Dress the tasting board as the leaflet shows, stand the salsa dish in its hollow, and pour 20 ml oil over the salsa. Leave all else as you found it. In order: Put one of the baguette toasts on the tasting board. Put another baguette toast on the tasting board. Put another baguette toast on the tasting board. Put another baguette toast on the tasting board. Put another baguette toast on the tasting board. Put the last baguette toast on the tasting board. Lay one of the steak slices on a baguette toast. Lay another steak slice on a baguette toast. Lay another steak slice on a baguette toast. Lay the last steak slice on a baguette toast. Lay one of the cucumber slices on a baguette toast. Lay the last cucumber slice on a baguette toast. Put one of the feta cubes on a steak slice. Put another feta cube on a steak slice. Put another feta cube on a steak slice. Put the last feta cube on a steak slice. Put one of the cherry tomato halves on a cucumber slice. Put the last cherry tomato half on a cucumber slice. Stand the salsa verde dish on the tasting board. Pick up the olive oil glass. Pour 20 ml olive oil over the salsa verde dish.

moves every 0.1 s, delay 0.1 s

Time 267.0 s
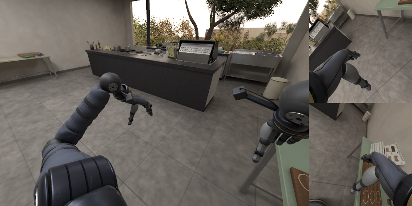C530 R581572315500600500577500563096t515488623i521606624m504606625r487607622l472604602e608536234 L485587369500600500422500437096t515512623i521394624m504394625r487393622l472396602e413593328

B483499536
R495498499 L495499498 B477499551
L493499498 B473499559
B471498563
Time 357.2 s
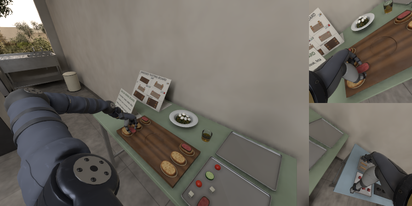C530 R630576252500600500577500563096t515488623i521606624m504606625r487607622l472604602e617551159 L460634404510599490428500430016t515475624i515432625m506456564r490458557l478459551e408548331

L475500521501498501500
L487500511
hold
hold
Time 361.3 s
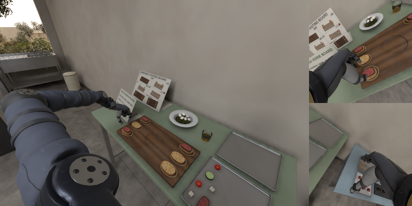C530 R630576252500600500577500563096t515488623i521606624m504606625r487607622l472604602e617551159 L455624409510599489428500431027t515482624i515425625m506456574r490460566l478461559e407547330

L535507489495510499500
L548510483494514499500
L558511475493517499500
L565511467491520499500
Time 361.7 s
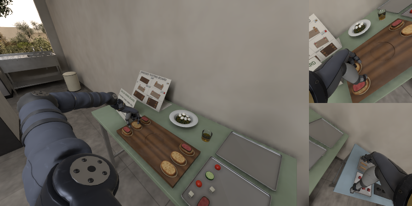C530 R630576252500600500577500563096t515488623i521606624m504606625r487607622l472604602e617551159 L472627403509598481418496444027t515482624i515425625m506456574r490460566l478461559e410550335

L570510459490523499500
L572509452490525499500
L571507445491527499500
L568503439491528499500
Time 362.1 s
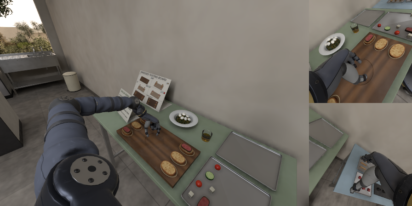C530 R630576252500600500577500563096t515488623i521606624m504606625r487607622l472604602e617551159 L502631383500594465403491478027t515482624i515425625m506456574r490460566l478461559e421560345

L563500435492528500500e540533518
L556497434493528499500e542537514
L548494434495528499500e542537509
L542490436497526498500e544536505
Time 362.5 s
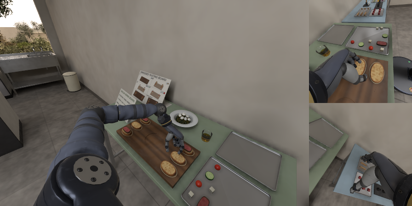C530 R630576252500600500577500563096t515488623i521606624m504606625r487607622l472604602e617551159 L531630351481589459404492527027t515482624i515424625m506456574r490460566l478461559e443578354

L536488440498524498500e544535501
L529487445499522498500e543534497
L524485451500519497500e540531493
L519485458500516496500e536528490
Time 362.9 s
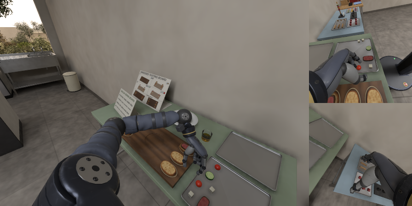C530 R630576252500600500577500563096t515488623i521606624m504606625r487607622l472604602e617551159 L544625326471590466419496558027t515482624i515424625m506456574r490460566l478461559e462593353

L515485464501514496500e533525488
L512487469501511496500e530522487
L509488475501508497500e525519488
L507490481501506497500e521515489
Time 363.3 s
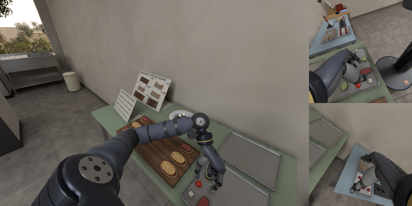C530 R630576252500600500577500563096t515488623i521606624m504606625r487607622l472604602e617551159 L550619313471592473430499571027t515482624i515424625m506456574r490460566l478461559e475603348

L505492485501505498500e516511491
L503495490500503498500e511507493
L502497495500502499500e506504496
hold
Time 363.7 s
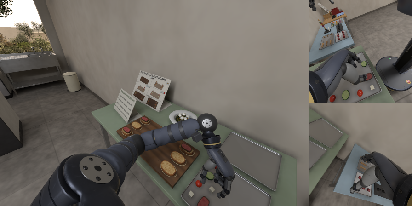C530 R630576252500600500577500563096t515488623i521606624m504606625r487607622l472604602e617551159 L551617308472593475434500575027t515482624i515424625m506456574r490460566l478461559e480607345

L500499500500500500500
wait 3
L500502500t500501500i500499500
L499513500t500502500i500498500
L499526500
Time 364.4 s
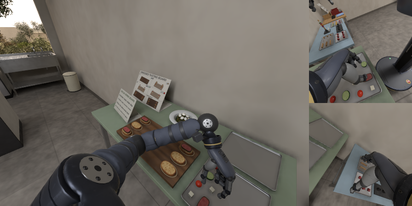C530 R630576252500600500577500563096t515488623i521606624m504606625r487607622l472604602e617551159 L551617308472593475434500575027t515482624i515424625m506456574r490460566l478461559e481607345

L499540500t500501500
L500548501
L500543500
L500532500
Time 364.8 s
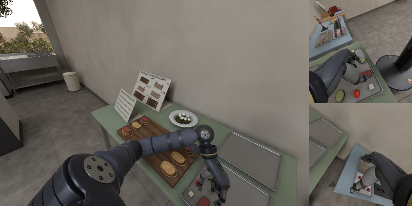C530 R630576252500600500577500563096t515488623i521606624m504606625r487607622l472604602e617551159 L551633308472593475434500575029t515484624i515423625m506456574r490460566l478461559e476612341

L500517500
hold
hold
hold
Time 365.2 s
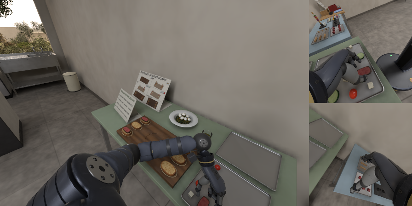C530 R630576252500600500577500563096t515488623i521606624m504606625r487607622l472604602e617551159 L551642308472593475434500575029t515484624i515423625m506456574r490460566l478461559e474614339

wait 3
L499499500
hold
hold
L500500500
L500501500
L500508500
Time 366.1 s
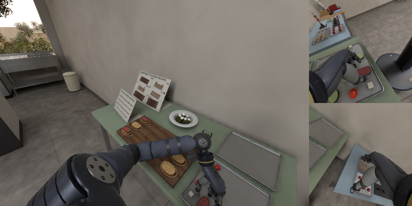C530 R630576252500600500577500563096t515488623i521606624m504606625r487607622l472604602e617551159 L551641308472593475434500575029t515484624i515423625m506456574r490460566l478461559e474614339

L499516500
L499518501
L500517500t500495500i500503500
L500511500i500504500
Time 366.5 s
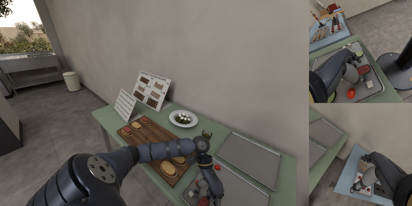C530 R630576252500600500577500563096t515488623i521606624m504606625r487607622l472604602e617551159 L551647309472593475434500575029t515484624i515423625m506456574r490460566l478461559e473616338

L500504500t500495500i500504500
Lt500496500i500504500
Lt500496500i500504500
Lt500496500i500504500
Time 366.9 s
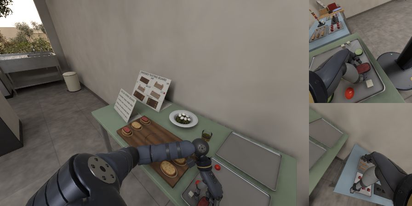C530 R630576252500600500577500563096t515488623i521606624m504606625r487607622l472604602e617551159 L551650309472593475434500575021t515478624i515428625m506456574r490460566l478461559e473616337

Lt500496500i500504500
L500498500t500495500i500504500
L499487501500498500500t500497499i500502499
L497475503500495500500t500494498i501506498m500500498r500500498l501499498
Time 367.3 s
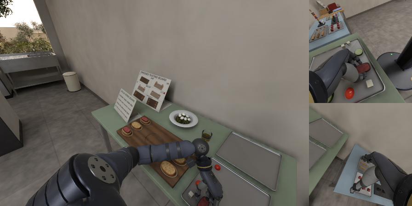C530 R630576252500600500577500563096t515488623i521606624m504606625r487607622l472604602e617551159 L551649309472593475433500575017t515476625i515430626m506456574r490460566l478461559e473616338

L489472511500485500500t500496499i500505499m500500497r500500497
L481475520500474500500i500503500m500500497l501500497
L477482524500469500500t500497500i500503500m500500497r500500497l500500498
L476489525500468500500m500500497l500500498
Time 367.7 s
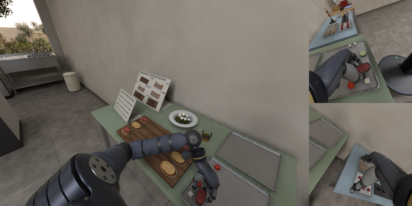C530 R630576252500600500577500563096t515488623i521606624m504606625r487607622l472604602e617551159 L545637315480593469415500553017t515475624i515430625m506456571r490460563l479461557e456611341

L477494524500468500500t500496499i500505499r500499498
L478496523500469500500t500495499m500500498l500499499
L479498522500469500500t501494499i501506499r500499498l500499499
L478499522500469500500t500493499i501507499m500500498r500499498l500499498e454475489
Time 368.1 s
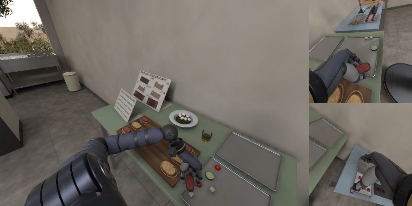C530 R630576252500600500577500563096t515488623i521606624m504606625r487607622l472604602e617551159 L536635325498593463400500507017t515475624i515430625m506456568r490459561l478460555e433601339

L477500523500468500500i501508499m500500498r500499498e457476486
L477500523500468500500t500492498m500500497r500499498l501499498e462481482
L476501524500469500500m500499498r500499498e468493475
L475501525500470500500t501492498m500499498e474506468
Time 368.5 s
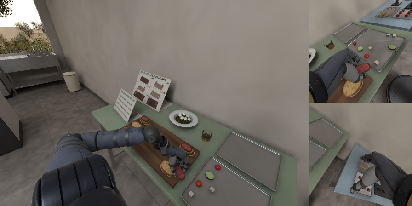C530 R630576252500600500577500563096t515488623i521606624m504606625r487607622l472604602e617551159 L528634334514593465406501465016t515475624i515431625m506456566r490458559l478459553e419594333

L478501522500475501500
L482501518500482501500
L490502510500491501500
L497501503500497501500t501494499i501507498
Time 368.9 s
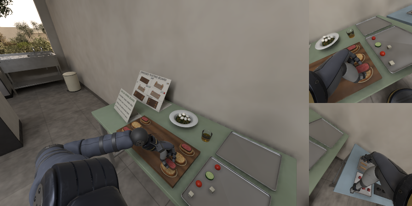C530 R630576252500600500577500563096t515488623i521606624m504606625r487607622l472604602e617551159 L519634344526593473427501432016t515474624i515431626m506455564r490457557l479458552e410598320

Lt501495499i501506498
L500500500t500497500i501504499m500501502r500501501l500501501
Lm500501503r500501502
Lt500496499l500501502
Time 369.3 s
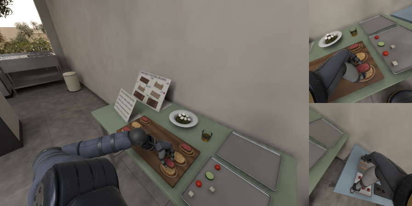C530 R630576252500600500577500563096t515488623i521606624m504606625r487607622l472604602e617551159 L518634344526593473428500431017t515475624i515431625m506456565r490458558l479459553e410598320

L499501500m500500502
hold
hold
hold
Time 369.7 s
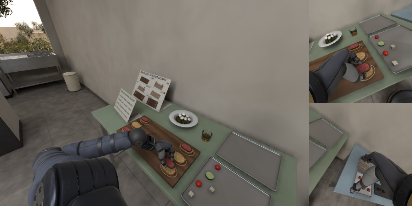C530 R630576252500600500577500563096t515488623i521606624m504606625r487607622l472604602e617551159 L518635344526593473428500431017t515475624i515431625m506456567r490458560l478460554e410598320

L501507499
L501515499
L501516500
L500513500t500497500i500503500r500500501
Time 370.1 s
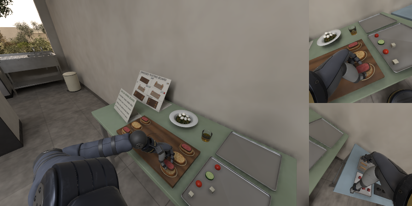C530 R630576252500600500577500563096t515488623i521606624m504606625r487607622l472604602e617551159 L519640344526593473427500431017t515475624i515431625m506456567r490458560l478460554e411600319

Lt500499500i500501500r500500501
Lt500501500i500499500r500500499
Lt500502500i500498500r500500499
Lt500503500i500497500
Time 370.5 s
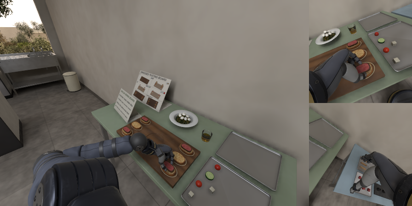C530 R630576252500600500577500563096t515488623i521606624m504606625r487607622l472604602e617551159 L519641344526593473428500431019t515477624i515429625m506456568r490458560l478460554e411600318

Lt500504500i500496500
Lt500505500m500500503r500500502l500500502
Lm500500505r500501505l500502503
L501498500i500499500m500500505
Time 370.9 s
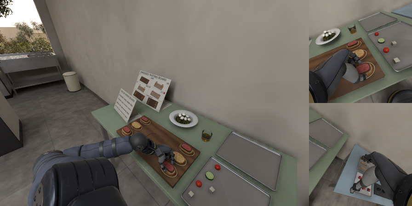C530 R630576252500600500577500563096t515488623i521606624m504606625r487607622l472604602e617551159 L519641344526593473428500431026t515481624i515425626m506456570r490459562l478460556e411600318

L507489499i500499500r500501503l501501503
L514481498m500500502r500500502
L526483496502499502500e522496529
L537490494504499504500l500500501e535505534
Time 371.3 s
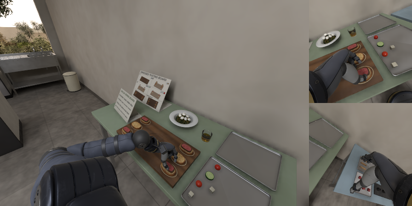C530 R630576252500600500577500563096t515488623i521606624m504606625r487607622l472604602e617551159 L525636343525593474428500431027t515482624i515424626m506456574r490459565l479461559e416600326

L542494495504498504500t500504500i500496500e549529521
L548498494505498504500t500505500i500495500e567552504
L556500491506498505500e579549502
L560505490506498506500e582533502
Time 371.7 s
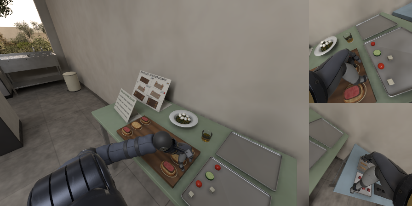C530 R630576252500600500577500563096t515488623i521606624m504606625r487607622l472604602e617551159 L546635341518597482430500429033t515486624i515420626m506456574r490459566l479461559e444616331

L561510491507498506500
L550513492506498505500
L535514494504499503500
L518510497
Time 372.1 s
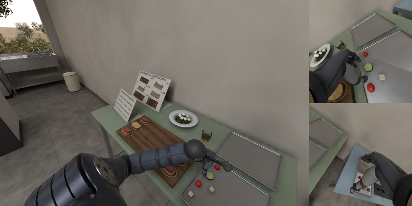C530 R630577252500600500577500563096t515488623i521606624m504606625r487607622l472604602e616551159 L566639338511599489432500427034t515487624i515419626m506456574r490459566l479461559e466623330

L505503499
hold
hold
L500509500
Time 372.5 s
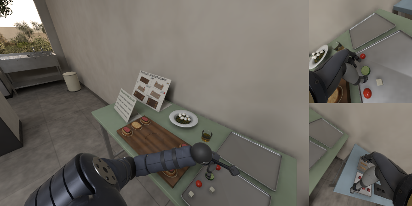C530 R630576252500600500577500563096t515488623i521606624m504606625r487607622l472604602e617551159 L569641337511599490432500427034t515487624i515419626m506456574r490459566l479461559e472624329

L501517500
L501519500
L500516500t500494500i500504500
L500511500i500505500
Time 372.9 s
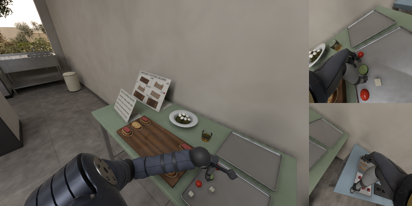C530 R630576252500600500577500563096t515488623i521606624m504606625r487607622l472604602e617551159 L569649337511599490432500427033t515486624i515420626m506456574r490459566l479461559e470625327

Lt500494500i500505500
Lt500496500i500505500
L500500500t500496500i500505500
Lt500496500i500505500
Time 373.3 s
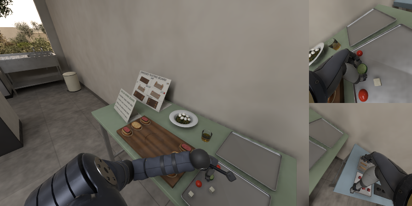C530 R630576252500600500577500563096t515488623i521606624m504606625r487607622l472604602e617551159 L569650337511599490432500427023t515480624i515427626m506456574r490459566l479461559e469626327

Lt500499500i500502500
L499498500t500496499i500504499
L499487501t501492498i501508498m500500497r500500497l501499498
L495474504
L481468516t500492499i500508499m500500497l501500497
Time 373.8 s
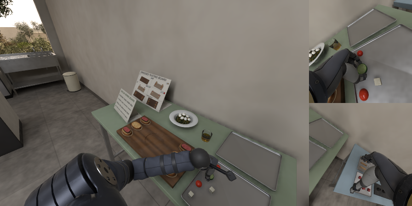C530 R630576252500600500577500563096t515488623i521606624m504606625r487607622l472604602e617551159 L569647337511599490432500427021t515479624i515428625m506456573r490459565l479461559e470625327

L466471529i500508499m500500497r500500497l500500498
L457480537m500500497l500500498
L452490541m500500497r499500497l500500498e449475516
L451496542
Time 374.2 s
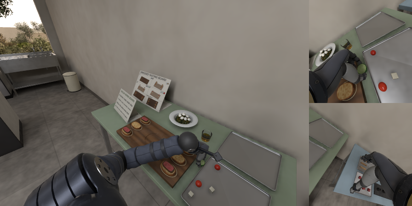C530 R630576252500600500577500563096t515488623i521606624m504606625r487607622l472604602e617551159 L556636349511599491432500427020t515478624i515429625m507456569r491459561l479461556e459619334

L451499542m500500497r500500497l500499498
L452500542500500501500
L451500542
L451501542m500499498r500499499l500499498
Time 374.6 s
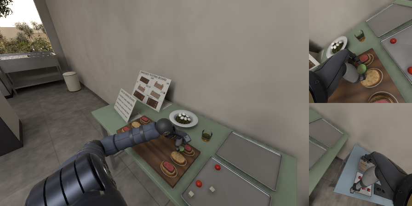C530 R630576252500600500577500563096t515488623i521606624m504606625r487607622l472604602e617551159 L534634367510599490432500427020t515478624i515429625m507456566r490459558l479460553e436605337

L451500542500501500500e467473493
L451500542
L451500542r499499499
L452500542
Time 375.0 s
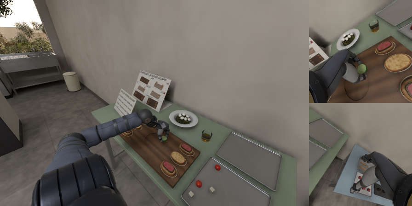C530 R630576252500600500577500563096t515488623i521606624m504606625r487607622l472604602e617551159 L510635388510599490431500428021t515478624i515429625m507455564r490459557l478459552e419592333

L452500542
L451501542
L451501541
L452500541
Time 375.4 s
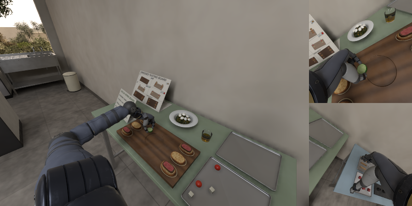C530 R630577252500600500577500563096t515488623i521606624m504606625r487607622l472604602e617551159 L488635407511599490431500428021t515478624i515429625m507455564r490458557l478459551e417591333

L454500540501501501500
L463500532
L473500523
L486500512
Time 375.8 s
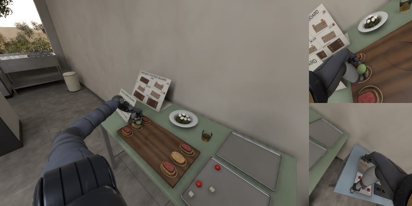C530 R630576252500600500577500563096t515488623i521606624m504606625r487607622l472604602e617551159 L470635422511599490430500428021t515478624i515429625m507455564r490458557l478459551e420588337

hold
hold
hold
L500500500
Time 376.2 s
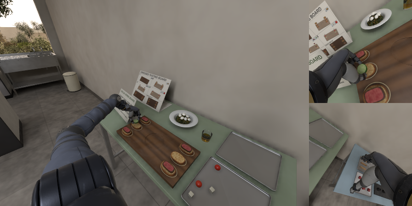C530 R630577252500600500577500563096t515488623i521606624m504606625r487607622l472604602e617551159 L468635424510599491430500428021t515478624i515429625m507455564r490458557l478459551e421588338

hold
L500504500
L501511500
L502515500
